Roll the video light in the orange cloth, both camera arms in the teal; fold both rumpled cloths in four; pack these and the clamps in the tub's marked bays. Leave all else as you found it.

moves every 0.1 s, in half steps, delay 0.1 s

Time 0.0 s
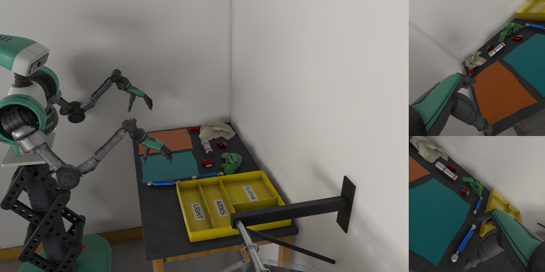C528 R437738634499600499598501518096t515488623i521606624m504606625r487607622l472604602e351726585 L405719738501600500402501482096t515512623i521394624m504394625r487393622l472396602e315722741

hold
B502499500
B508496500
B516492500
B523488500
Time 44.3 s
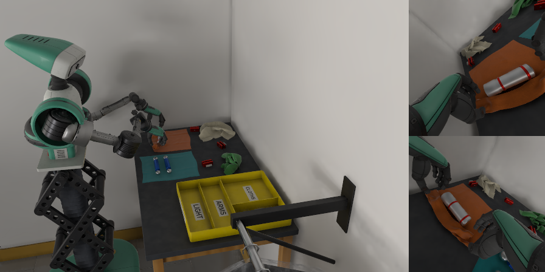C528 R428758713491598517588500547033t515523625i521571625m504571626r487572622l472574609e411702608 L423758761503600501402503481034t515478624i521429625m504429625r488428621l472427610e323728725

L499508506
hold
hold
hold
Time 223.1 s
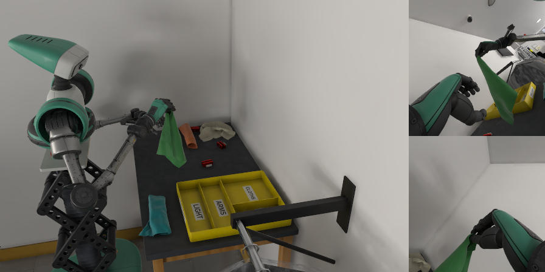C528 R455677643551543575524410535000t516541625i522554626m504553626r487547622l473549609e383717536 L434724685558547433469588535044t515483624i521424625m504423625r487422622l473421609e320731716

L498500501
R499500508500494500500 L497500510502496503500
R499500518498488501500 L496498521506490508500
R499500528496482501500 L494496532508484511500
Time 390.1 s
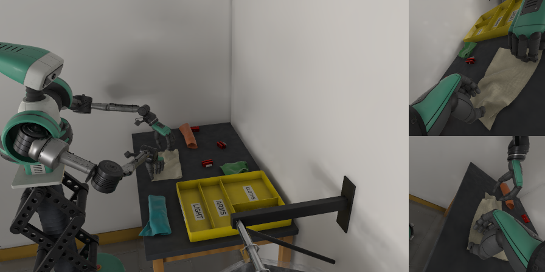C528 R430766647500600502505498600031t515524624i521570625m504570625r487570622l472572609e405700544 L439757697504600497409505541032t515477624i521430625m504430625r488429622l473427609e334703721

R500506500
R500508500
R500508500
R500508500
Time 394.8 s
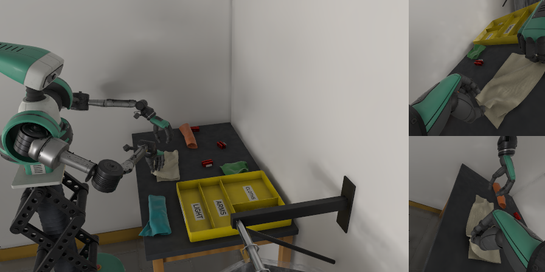C528 R431756648501600505516495599000t514540625i521552626m504552626r487547622l472549609e405698542 L438749700508599486405511529030t515475624i521430625m504430626r488430622l473428609e330700724

R507438510512524496500 L490472520479480496500
R508440511512522496500 L489476518478480497500
R507444512512522496500e501494492 L489478516476480495500
R507446512512524496500e502496496 L486482515478478494500
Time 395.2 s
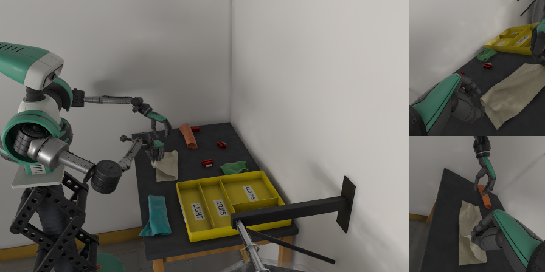C528 R433744650506599513532486594000t514540625i521552626m504552626r487547622l472549609e405696538 L436743703514595473402518512029t515475624i521431625m504431625r488430622l473428609e323696726

R508448514512524496500 L487486512479478496500
R509454516512524496500 L486490511479480496500
R508464514510518497500 L489494508482484496500
R506476511508512497500 L491500504488488497500
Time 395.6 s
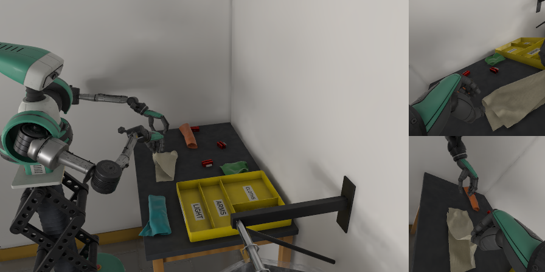C528 R435734653511597520546477586000t514540625i521552626m504552626r487547622l472549609e406696538 L434740705522590461402521495029t515475624i521431625m504431625r488430622l473428609e317692728

R502488506503506498500 L496500501
L499500498497498500500
hold
L500500500
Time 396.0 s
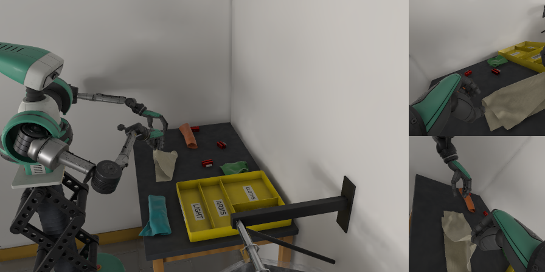C528 R435732654513597522549474583000t514540625i521552626m504552626r487547622l472549609e405697539 L433740705524588458403522490029t515475624i521431625m504431625r488430622l473428609e315691728

hold
hold
L498502497504508499500t500501500i500499500m500499500
L496504491509516498500
L495506486513524498500
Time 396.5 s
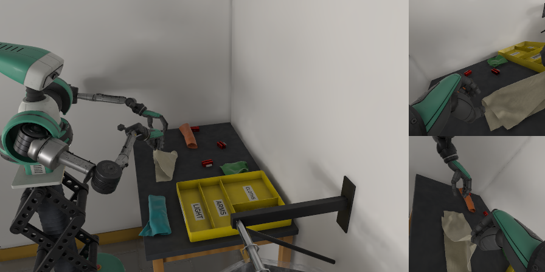C528 R435732654513597522549474583000t514540625i521552626m504552626r487547622l472549609e405697539 L433740705523588459403522492030t515476624i521431625m504431625r488430622l473428609e315691728

L494508482515530496500
L493512480515532496500
L493512480515532496500
L493514480516532498500
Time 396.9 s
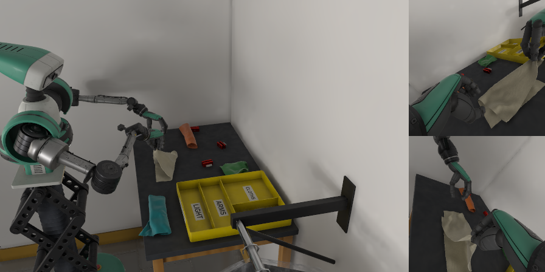C528 R435732654513597522549474583000t514540625i521552626m504552626r487547622l472549609e405697539 L432742702518591463404524513031t515476624i521430625m504430625r488430622l473428609e317695727

L494514479518534497500
L494514479518534497500
L494514479515532496500
L494516479515532496500
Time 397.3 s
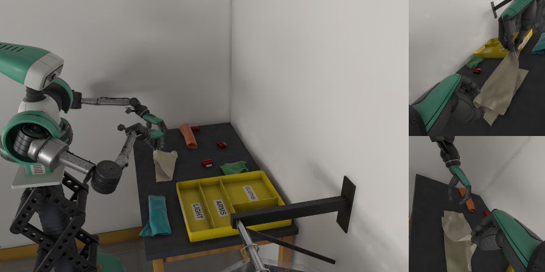C528 R435732654513597522549474583000t514540625i521552626m504552626r487547622l472549609e405697539 L430745699513595471410524538031t515476624i521430625m504430625r488430622l473428609e320698725

L494518479516532498500
L497516480518532497500
L496516478515532496500
L496518478515532496500
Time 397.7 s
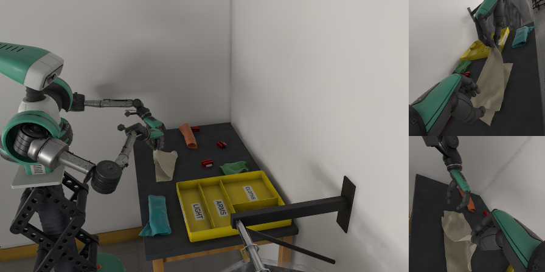C528 R435732654513597522549474583000t514540625i521552626m504552626r487547622l472549609e405697539 L429749695509597479422520559031t515476624i521430625m504430625r488430622l473428609e324701723

L495520476516532498500
L495522476518532497500
L495522476516532495500
L496524478515532496500
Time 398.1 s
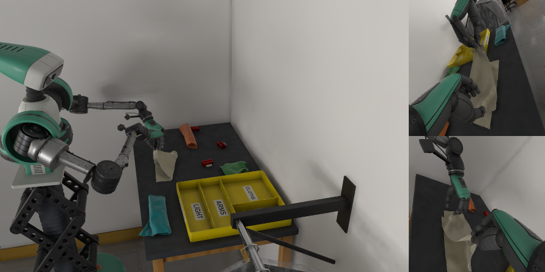C528 R435732654513597522549474583000t514540625i521552626m504552626r487547622l472549609e405697539 L428753690508599488438514577031t515476624i521430625m504430625r488430622l473428609e329703722

L498524477515532496500
L498524477516530498500
L499520478513528498500
L498516484510522497500
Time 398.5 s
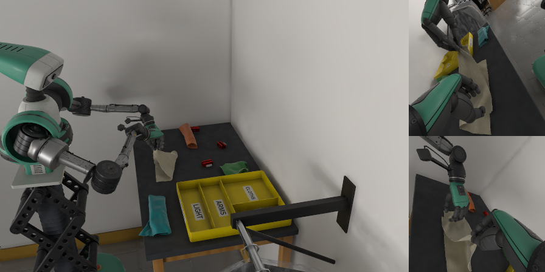C528 R435732654513597522549474583000t514540625i521552626m504552626r487547622l472549609e405697539 L427758686509600497457507590031t515476624i521430625m504430625r488430622l473428609e333706719

L499514488509516498500
hold
L499502498
hold
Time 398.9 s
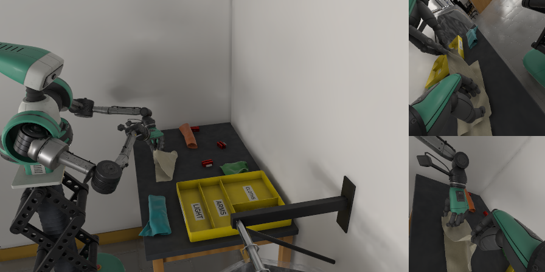C528 R435732654513597522549474583000t514540625i521552626m504552626r487547622l472549609e405697539 L427761684510599502469501595031t515476624i521430625m504430625r488430622l473428609e336707718

hold
hold
L502510499
L502520499
L500528497499502498500
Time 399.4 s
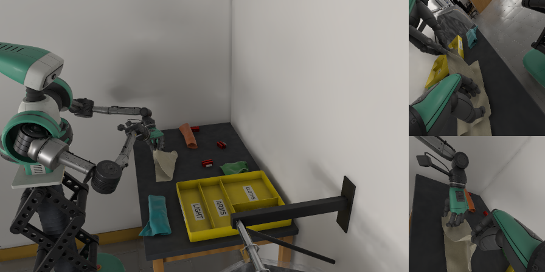C528 R435732654513597522549474583000t514540625i521552626m504552626r487547622l472549609e405697539 L427761684510599502468501595031t515476624i521430625m504430625r488430622l473428609e336707718

L499526498
L499516498
L500506500
hold
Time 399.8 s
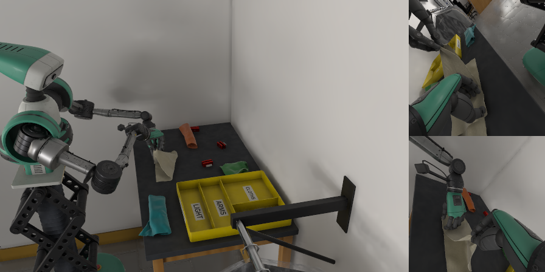C528 R435732654513597522549474583000t514540625i521552626m504552626r487547622l472549609e405697539 L427766684511599501469502595031t515476624i521430625m504430625r488430622l473428609e336709717

hold
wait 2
L500502500
L500504500
L500506500
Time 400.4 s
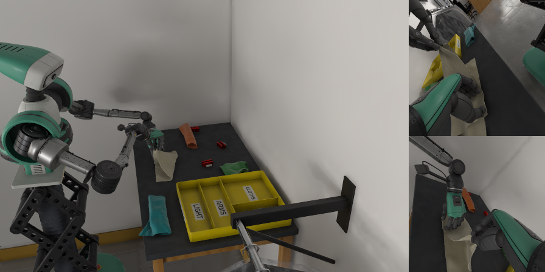C528 R435732654513597522549474583000t514540625i521552626m504552626r487547622l472549609e405697539 L427767684511599501469502595031t515476624i521430625m504430625r488430622l473428609e336709716

L500506500
L500508500
L500506500
hold
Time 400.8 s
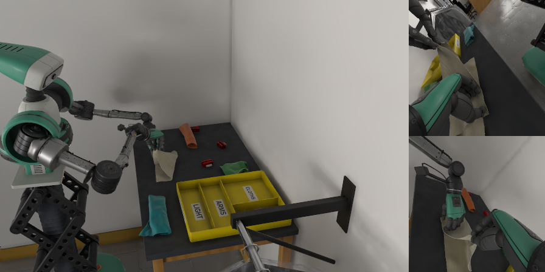C528 R435732654513597522549474583000t514540625i521552626m504552626r487547622l472549609e405697539 L428768684511599501469502595031t515476624i521430625m504430625r488430622l473428609e336709716

L500502500
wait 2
L500494500501500502500
L497488500
L494488499
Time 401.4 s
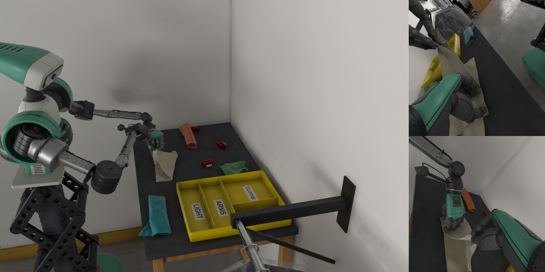C528 R435732654513597522549474583000t514540625i521552626m504552626r487547622l472549609e405697539 L427767684511599502469502595031t515476624i521430625m504430625r488430622l473428609e336709716

L492494499
L493502500
L496508501
L498508501
